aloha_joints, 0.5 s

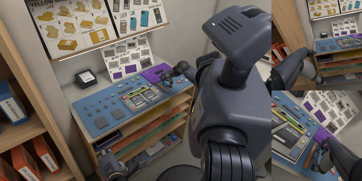R joints -32 13 47 139 23 -83 18, 263 -478 47, 0 -1 -100, 76 -65 0, 17, tips 17 24 107, 17 69 108, 7 45 62, -10 42 56, -22 42 51. L joints -4 33 5 134 71 -71 5, 391 145 145, -4 -56 -83, -84 46 -27, 96, tips 15 12 123, 21 -106 124, 4 -106 125, -13 -107 122, -28 -104 102. Torso joints 687. Camera 219 468 817, 20 -73 -66, -97 -23 -4
[-0.074, 0.569, 0.080, 2.340, 1.239, -1.244, 0.094, 1.00, 0.015, 0.012, 0.123, 0.021, -0.106, 0.124, 0.004, -0.106, 0.125, -0.013, -0.107, 0.122, -0.028, -0.104, 0.102, -0.553, 0.225, 0.812, 2.421, 0.396, -1.454, 0.318, 0.18, 0.017, 0.024, 0.107, 0.017, 0.069, 0.108, 0.007, 0.045, 0.062, -0.010, 0.042, 0.056, -0.022, 0.042, 0.051, 0.687]

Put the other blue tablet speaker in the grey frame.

[-0.075, 0.569, 0.081, 2.340, 1.241, -1.244, 0.094, 1.00, 0.015, 0.012, 0.123, 0.021, -0.106, 0.124, 0.004, -0.106, 0.125, -0.013, -0.107, 0.122, -0.028, -0.104, 0.102, -0.525, 0.222, 0.524, 2.488, 0.146, -1.500, 0.514, 0.02, 0.017, 0.030, 0.105, 0.018, 0.064, 0.106, 0.007, 0.045, 0.062, -0.010, 0.043, 0.056, -0.021, 0.041, 0.051, 0.687]
